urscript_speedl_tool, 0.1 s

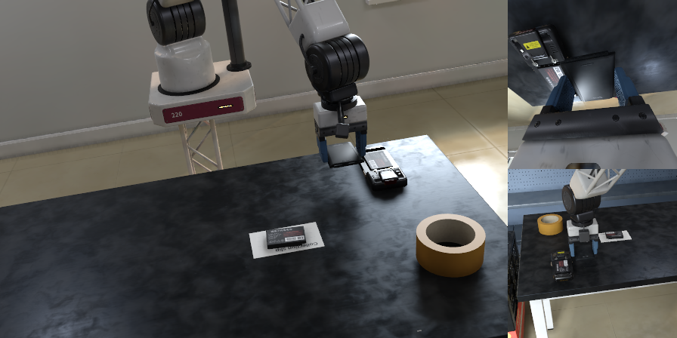R 108 572 1039, 0 100 0, -99 0 -11, 66. Camera 636, -6 49 87, 99 13 0

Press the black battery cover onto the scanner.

speedl(in_tool([-0.048, -0.202, 0.017, 0.00, 0.01, 0.05]), a=5)
rq_move(105)
